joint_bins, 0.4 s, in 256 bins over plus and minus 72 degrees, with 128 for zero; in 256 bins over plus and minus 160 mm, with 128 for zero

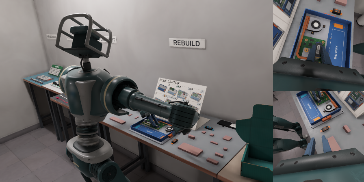R joints 39 88 -69 117 -64 41 -70, 346 -281 111, 17 62 -76, 97 -26 0, 23. L joints 41 23 -61 87 -109 62 -44, 453 -13 37, 2 -61 -80, -100 -2 0, 19. Torso joints 449. Base. Camera -559 -1038 811, 61 71 -34, 73 -68 -11

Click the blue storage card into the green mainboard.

128 127 128 127 128 129 128 54 127 126 125 122 127 128 126 21 128 128 128 128
